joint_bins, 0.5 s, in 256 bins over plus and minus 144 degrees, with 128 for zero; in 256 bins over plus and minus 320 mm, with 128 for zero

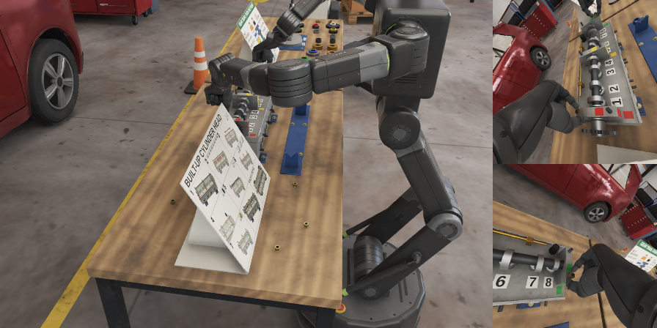R joints 101 60 -119 120 45 -71 97, 450 -296 189, 0 0 -100, 91 -41 0, 9, tips 15 30 125, 15 63 125, 7 44 66, -10 42 58, -22 41 53. L joints 86 38 -99 88 99 -43 -20, 516 92 188, 0 1 -100, -43 90 0, 7, tips 17 -31 124, 15 -61 125, 6 -45 63, -10 -42 56, -22 -42 51. Torso joints 385. Base. Camera 200 1379 860, 16 -82 -55, -98 -18 -1

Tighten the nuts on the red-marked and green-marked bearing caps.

130 135 125 125 137 151 90 22 128 128 128 128 128 128 128 128 129 128 128 130 128 128 129 132 127 122 138 95 124 185 20 127 128 128 128 128 128 128 128 132 128 128 131 128 129 130 129 128 128 128
